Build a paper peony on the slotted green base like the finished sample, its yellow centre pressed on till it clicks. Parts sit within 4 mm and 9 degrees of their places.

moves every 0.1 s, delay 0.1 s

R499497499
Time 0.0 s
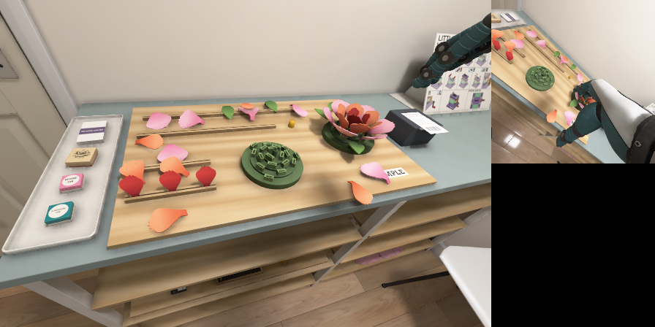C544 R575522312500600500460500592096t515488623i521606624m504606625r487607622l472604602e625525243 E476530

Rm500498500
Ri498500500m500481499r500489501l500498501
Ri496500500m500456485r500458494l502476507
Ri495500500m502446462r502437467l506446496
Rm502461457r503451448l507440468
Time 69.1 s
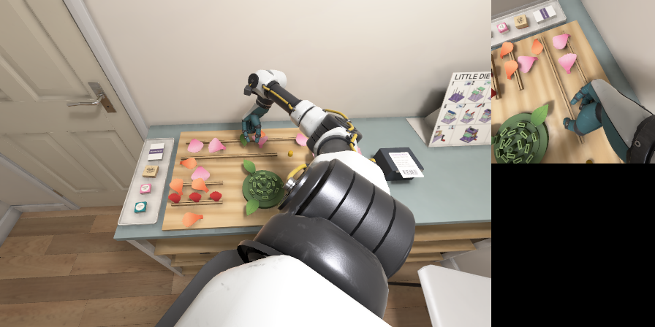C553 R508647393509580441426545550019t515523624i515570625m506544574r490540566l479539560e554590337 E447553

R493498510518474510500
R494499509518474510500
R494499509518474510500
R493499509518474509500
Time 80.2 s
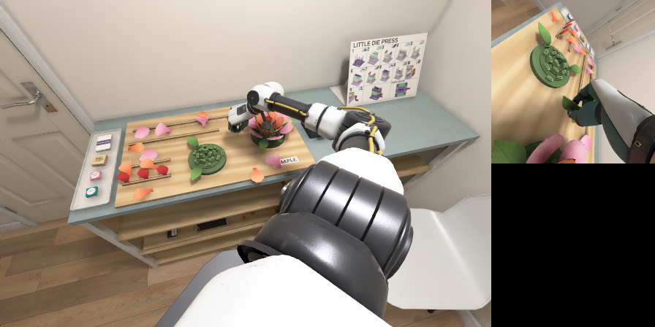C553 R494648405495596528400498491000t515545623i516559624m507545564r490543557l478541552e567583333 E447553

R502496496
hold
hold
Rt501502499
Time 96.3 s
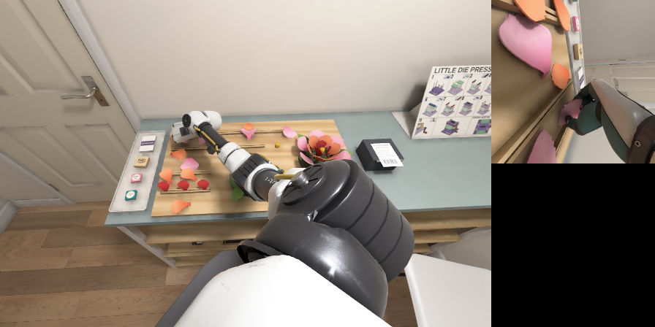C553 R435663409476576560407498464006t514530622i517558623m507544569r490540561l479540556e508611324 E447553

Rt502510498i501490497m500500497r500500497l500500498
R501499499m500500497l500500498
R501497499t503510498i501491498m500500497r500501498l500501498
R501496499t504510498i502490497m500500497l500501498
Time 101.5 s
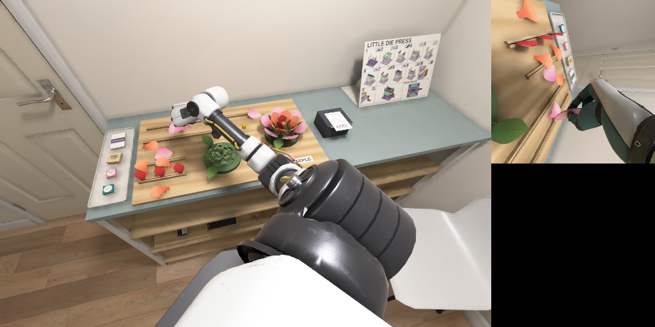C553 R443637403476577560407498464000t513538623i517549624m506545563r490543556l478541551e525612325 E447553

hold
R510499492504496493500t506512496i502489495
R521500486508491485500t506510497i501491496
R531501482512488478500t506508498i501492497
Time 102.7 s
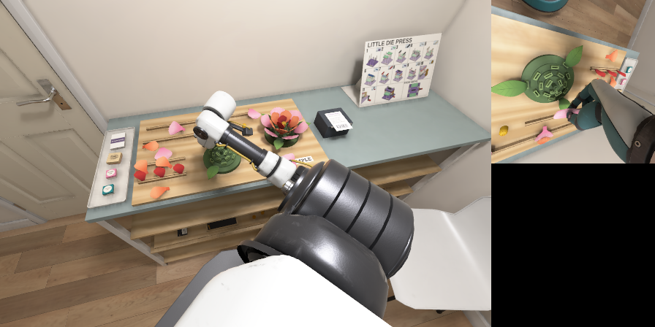C553 R477638387497558581458573446000t514537623i517549624m506545563r490543556l478541551e544617315 E447553

R543502477510486473500t504506498
R540511480508487475500
R533520483506489479500i500495498
R520525489504494487500
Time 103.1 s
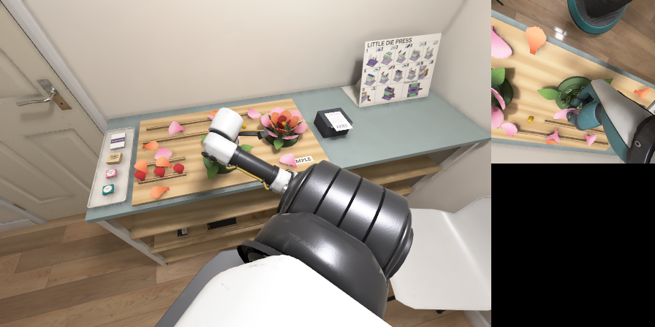C553 R494641379499549587497587451000t514537623i517549624m506545563r490543556l478541551e552620305 E447553

R507524495502498495500
R499515499
R498505500
hold
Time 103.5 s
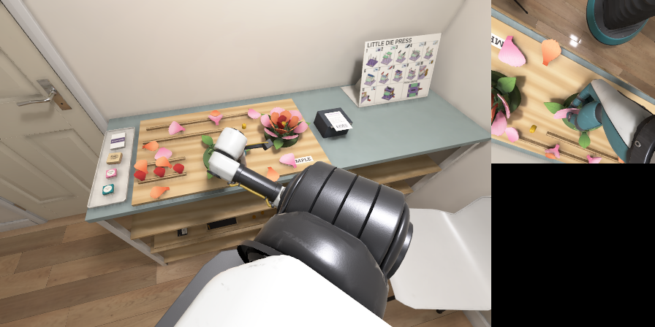C553 R497649377499546589506589454000t514537623i517549624m506545563r490543556l478541551e552623300 E447553

hold
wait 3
R498499500
hold
hold
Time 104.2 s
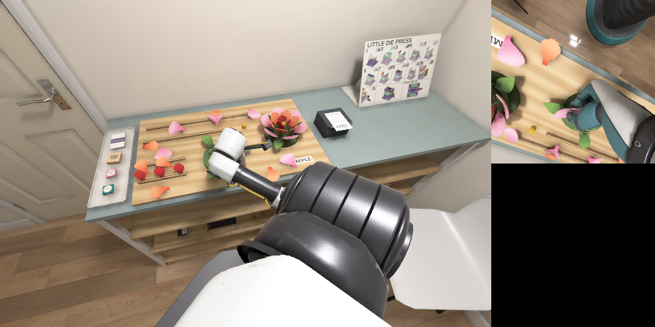C553 R497649377499546589506588454000t514537623i517549624m506545563r490543556l478541551e551623300 E447553

hold
R499499499501498497500
R499499499502497493500
R498499498504495490500
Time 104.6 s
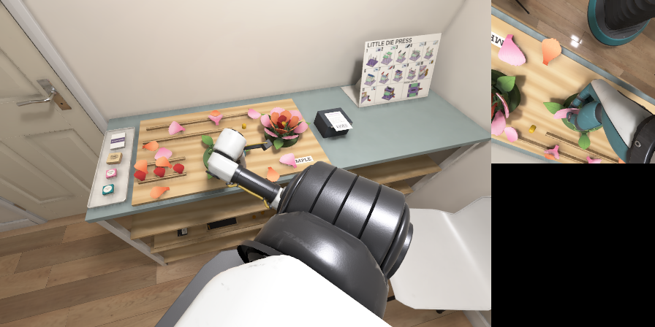C553 R497649377499545589510589455000t514537623i517549624m506545563r490543556l478541551e549624298 E447553

R498499498504495490500
R499499499504495491500
R499499499503496493500
R499499499502498496500
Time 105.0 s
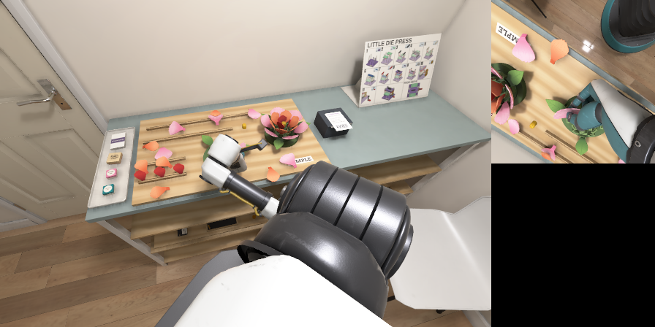C553 R497649377498541591524589461000t514537623i517549624m506545563r490543556l478541551e544628293 E447553

Rt503506498i501495498
hold
hold
R501501500500501499500
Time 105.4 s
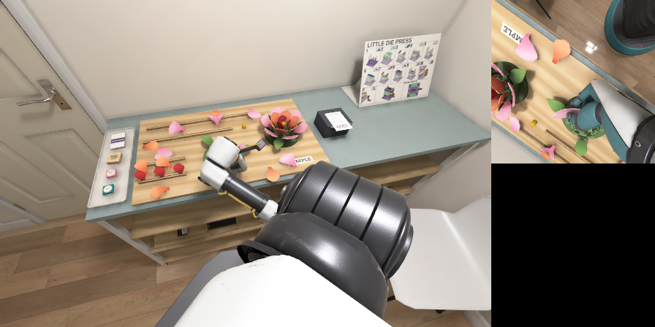C553 R497649377498540591526589461000t514537623i517549624m506545563r490543556l478541551e543628293 E447553

R502502500
R501503500
R500503500
R500502499
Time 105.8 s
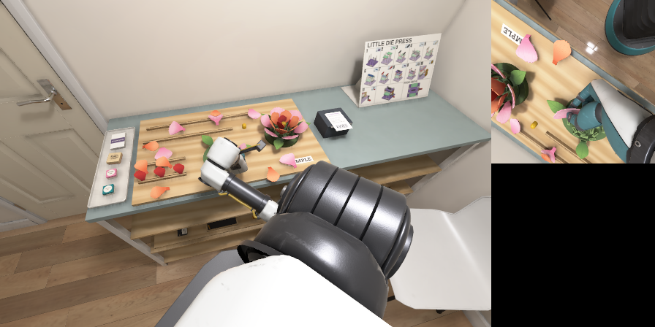C553 R497651378499541591526588461000t514537623i517549624m506545563r490543556l478541551e543628293 E447553

R499502499
R499502499
R499503499
R499503499
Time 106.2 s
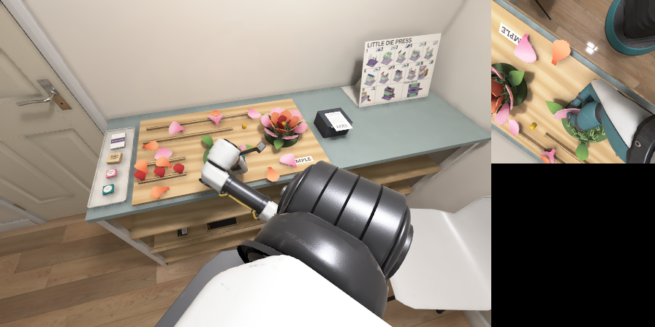C553 R497652377499540591526588461000t514537623i517549624m506545563r490543556l478541551e543628292 E447553

R498504500
R498504500
R498503499
R499501499
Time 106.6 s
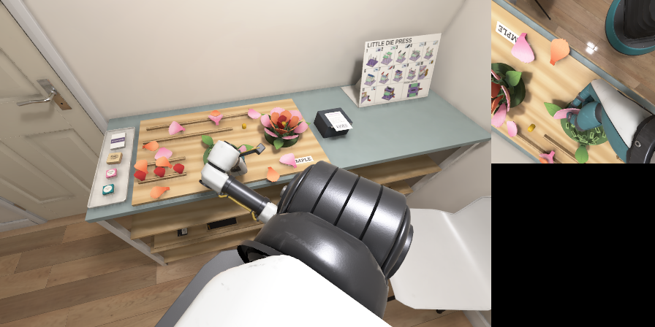C553 R497654378499541591526588461000t514537623i517549624m506545563r490543556l478541551e542629291 E447553

hold
hold
hold
Rt501503499i500498499
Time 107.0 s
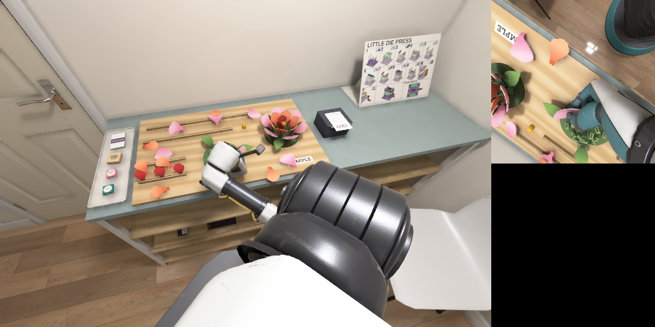C553 R497654378499541591526588461000t514537623i517549624m506545563r490543556l478541551e542629291 E447553

R499498500t500501500i500499500
Rt500498500i500502500
Rt501496500i500504500
Rt502493500i499511500m500500502r500499502l500499501
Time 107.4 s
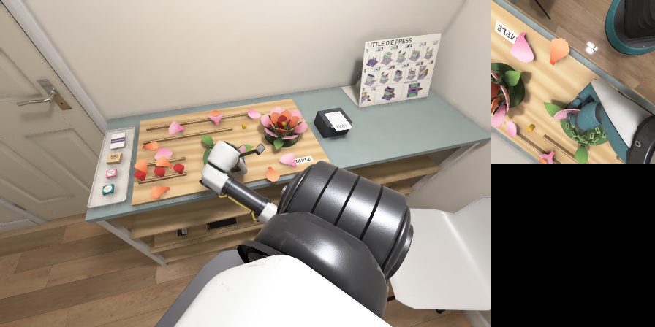C553 R497654378499541591526588461000t513534623i517551624m506545563r490543556l478541551e542629291 E447553

Ri498512501m500498506r500497503l501497503
Rt501499501m500499504r500499505l500498505
Rm500499506r500499503l500499503
Rt500501501m500501504r500500502l500500502
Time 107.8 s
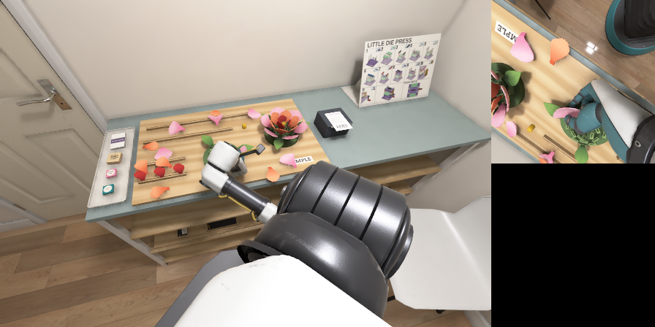C553 R497654378499541591526588461008t515530624i516562625m506544568r490541561l478539555e542629291 E447553

Rm500501504r500500502l501500502
Ri500501500m500500503r500500502
Rm500500502r500500502l501500502
R499498497m500500502r500500502l500500502
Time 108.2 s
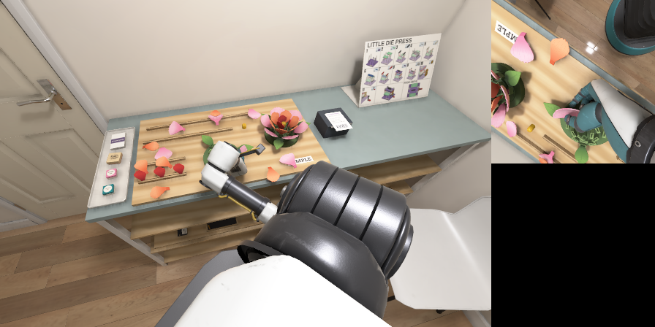C553 R497654378499541591526588461009t515530625i516564625m506544573r490541563l479539557e542629291 E447553

R500497488501500499500r500500502
R501493478r500500502l500500501
R501483472
R502471473500501501500t500494500i499506500m500499500r500499501
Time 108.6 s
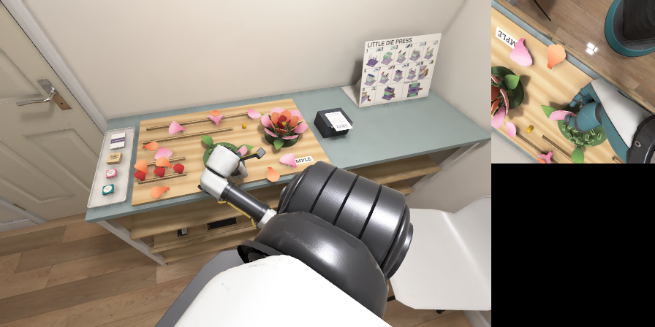C553 R498651370499540592527588462009t514530625i516564625m506544574r490541565l479539559e542630285 E447553

R502464479501506504500t500482500i499518500
R501464487503512507500t501471499i500528500
R499474497504518511500t500475499i500524500
R498485502505523513500
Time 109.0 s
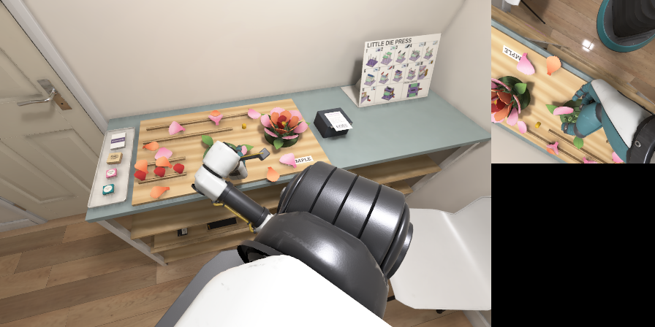C553 R499639365509537592512592462049t515504624i515591626m506543574r490540566l479539559e539631285 E447553

R498492505505525514500t500495500
R498495505505525515500
R498495505506524515500
R498495504506524514500
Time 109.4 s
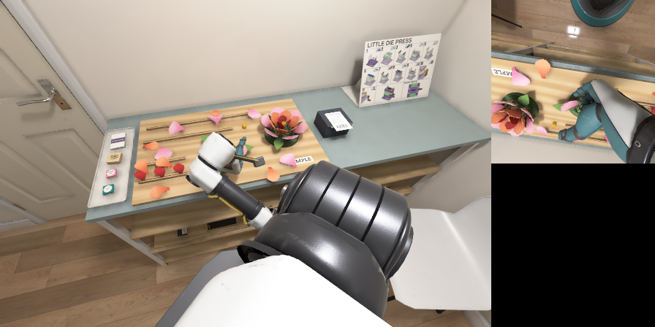C553 R499636367533535587481593470056t515499624i515595625m506543574r490540566l479539559e536630289 E447553

R498495504505522513500
R499495504504518511500
R499496502503511506500
R499498500501504502500
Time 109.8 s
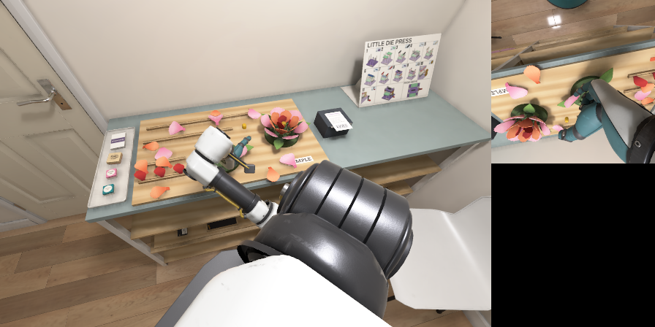C553 R500635368549536579461590483056t515499624i515595625m506543574r490540566l479539559e534630292 E447553

hold
hold
hold
B502501494
B506502483
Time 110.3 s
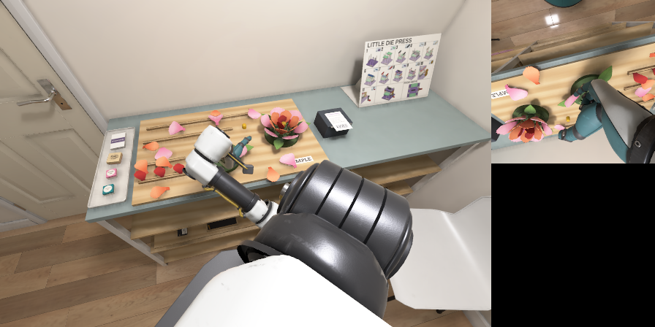C553 R500635368550537579460590483056t515499624i515595625m506543574r490540566l479539559e534630292 E447553

B510504471
B514505460
B517506450
B520506441
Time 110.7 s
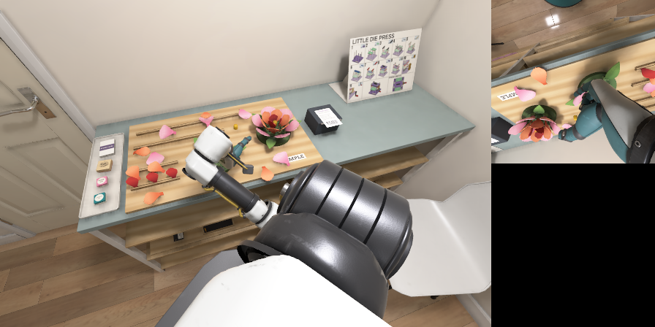C553 R499635368549537579460590483056t515499624i515595625m506543574r490540566l479539559e533630292 E447553

B523507433
B524508429
B525508426
B526508424
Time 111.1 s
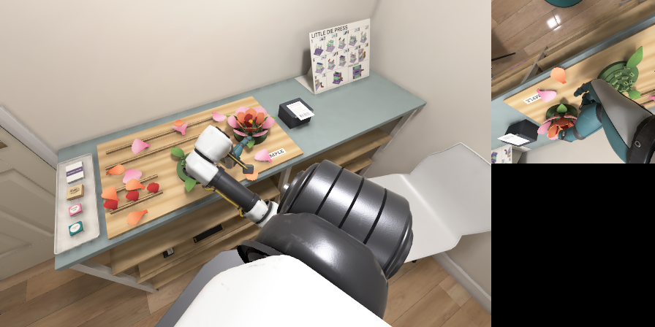C553 R500635368550537579460590483056t515499624i515595625m506543574r490540566l479539559e534630292 E447553

B526508424
B525507427
B524507432
B521507439
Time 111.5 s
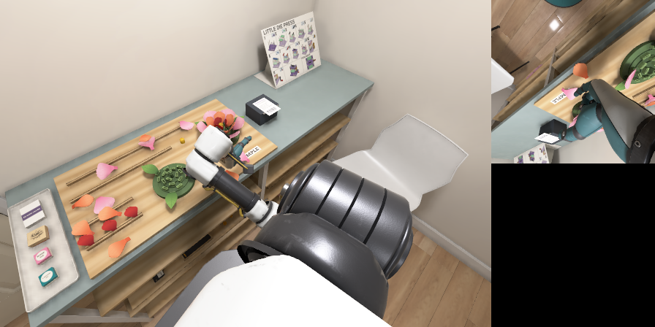C553 R500635369549537579460590483056t515499624i515595625m506543574r490540566l479539559e535630292 E447553

B518506447
B515505456
B511504466
B507502478
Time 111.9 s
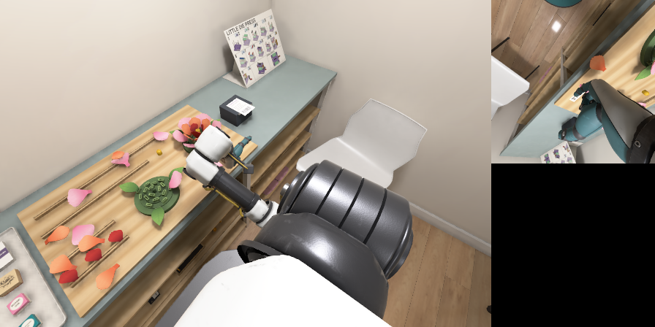C553 R500635368550537579461590483056t515499624i515595625m506543574r490540566l479539559e535630292 E447553

B503501490
hold
hold
hold
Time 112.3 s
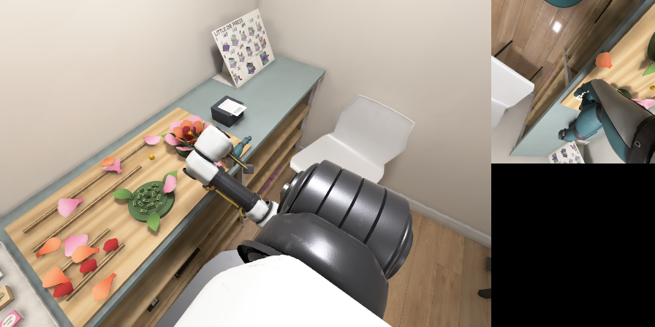C553 R500635368550537579460590483056t515499624i515595625m506543574r490540566l479539559e534630292 E447553

hold
hold
hold
hold
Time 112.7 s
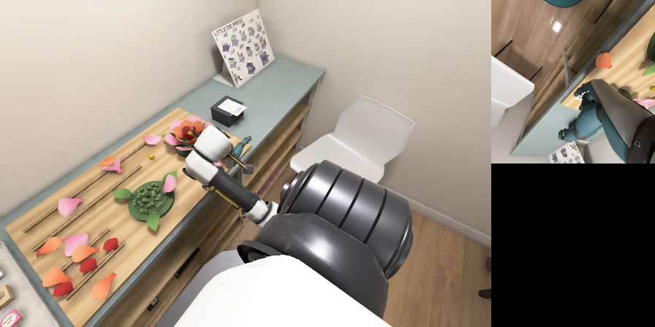C553 R500635368550537579460590483056t515499624i515595625m506543574r490540566l479539559e534630292 E447553

hold
R495500500502507505500
R491502502503515511500
R488503504505521516500
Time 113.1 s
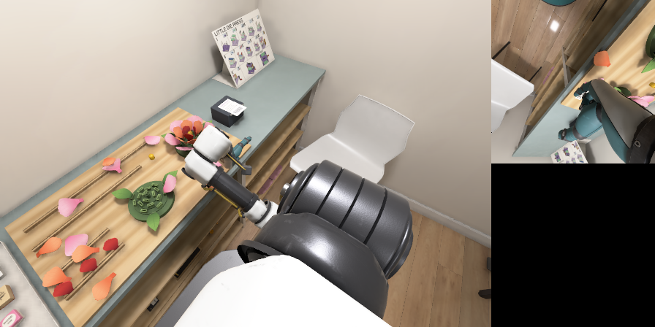C553 R498636369554539574453587489056t515499624i515595625m506543574r490540566l479539559e532630293 E447553

R487503505505524518500
R486503505506525519500
R486503505506525519500
R486503505506526519500
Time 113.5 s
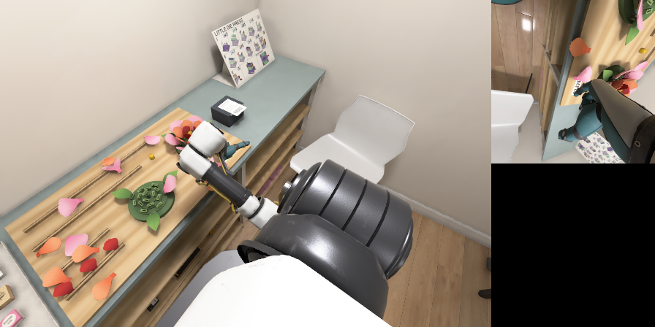C553 R494638370566549557432572515056t515499624i515595625m506543574r490540566l479539559e528629295 E447553

R487503505505526519500
R487503505505525519500
R487503505506525518500
R487503505506526518500
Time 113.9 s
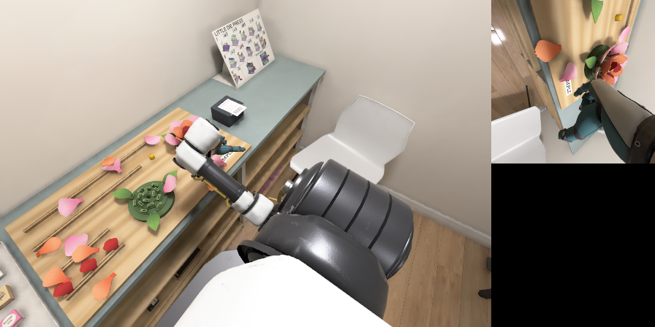C553 R489640372568564536427551546056t515499624i515595625m506543574r490540566l479539559e524629297 E447553

R487503505505526519500
R488503505505525519500
R489503505505525519500
R489503505505526519500
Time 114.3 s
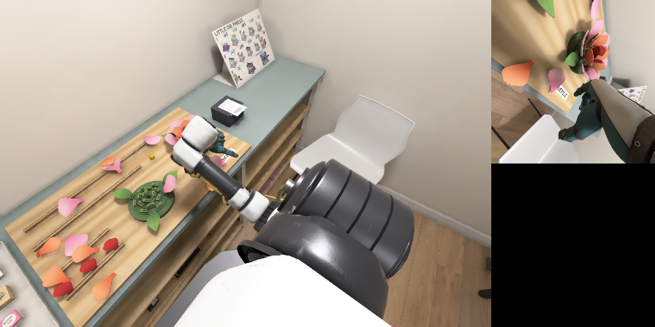C553 R484643374559579518439529574056t515499624i515595625m506543574r490540566l479539559e522628299 E447553

R489504505505526518500
R488504505505526518500
R488504505505526519500
R489504505505526519500
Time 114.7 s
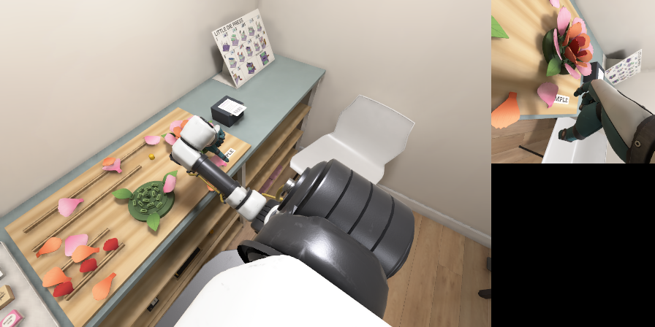C553 R478645376540591505465510593056t515499624i515595625m506543574r490540566l479539559e520628299 E447553

R490505505505525518500
R489507505505525518500
R489509505505526519500
R490513504504525518500
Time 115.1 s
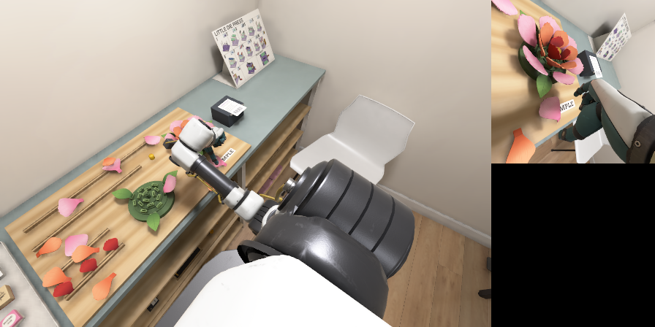C553 R473649378516599501500499600056t515499624i515595625m506543574r490540566l479539559e519628299 E447553

R491518503504522516500
R494522502502514511500
R497522500501506505500
R499513499
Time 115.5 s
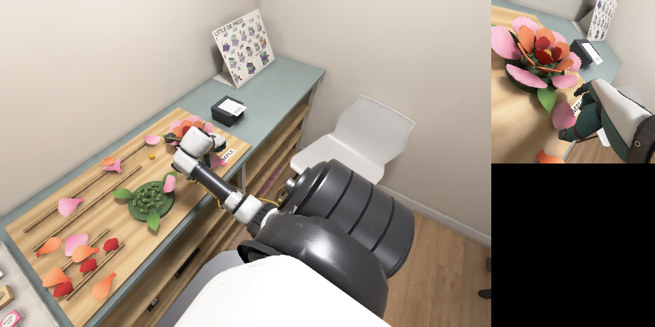C553 R470658379500600502521498598056t515499624i515595625m506543574r490540566l479539559e518628297 E447553

R500504499
R500499499
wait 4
R501498499
hold
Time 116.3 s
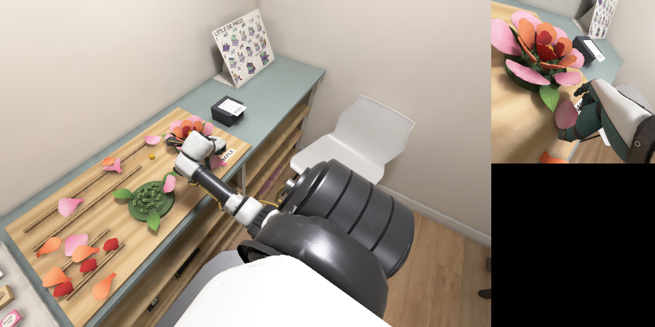C553 R470659379500600502521498598056t515499624i515595625m506543574r490540566l479539559e519629296 E447553

hold
hold
R500500499500500499500
R500502499499500499500
R499506499
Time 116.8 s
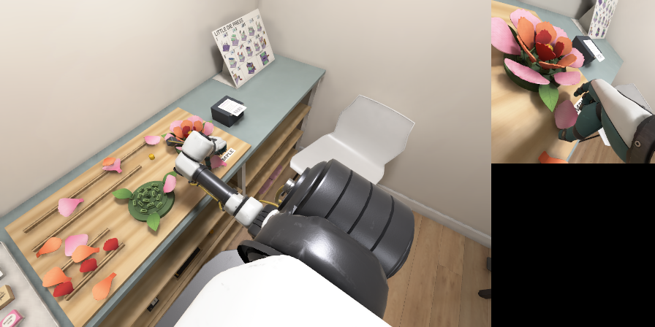C553 R470660379501600502521498598056t515499624i515595625m506543574r490540566l479539559e518629296 E447553

R499509500
R500510499
R500508499
R500504499
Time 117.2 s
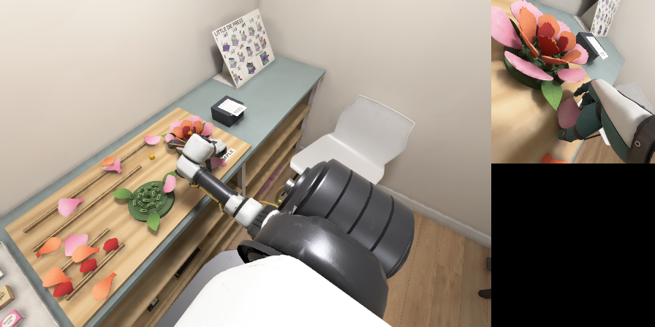C553 R470664379501600501521498598056t515499624i515595625m506543574r490540566l479539559e519629296 E447553

hold
hold
Rt500506500i500494500
Rt500502500i500498500
Rt500503500i500497500m500500499r500500499l500501499
